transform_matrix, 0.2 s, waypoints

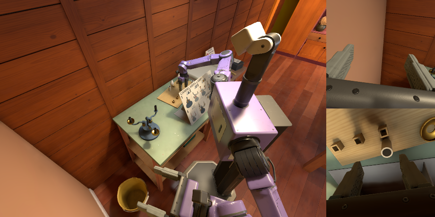R 235 -603 119, -4 13 -99, -70 -71 -7, 67. L 432 364 546, 94 -34 -7, -35 -93 -13, 94. Base. Camera 380 496 1001, 3 -69 -72, -100 -1 -4
right matrix: 0.713 -0.700 -0.043 0.235 -0.690 -0.711 0.134 -0.603 -0.124 -0.066 -0.990 0.119; gripper: 0.067
left matrix: 0.019 -0.350 0.936 0.432 -0.148 -0.927 -0.344 0.364 0.989 -0.132 -0.070 0.546; gripper: 0.094
base: 0.000 0.000 0.000

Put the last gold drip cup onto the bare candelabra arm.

right matrix: 0.618 -0.783 -0.069 0.195 -0.772 -0.621 0.139 -0.653 -0.152 -0.032 -0.988 0.099
left matrix: 0.020 -0.350 0.937 0.432 -0.148 -0.927 -0.344 0.364 0.989 -0.132 -0.070 0.545
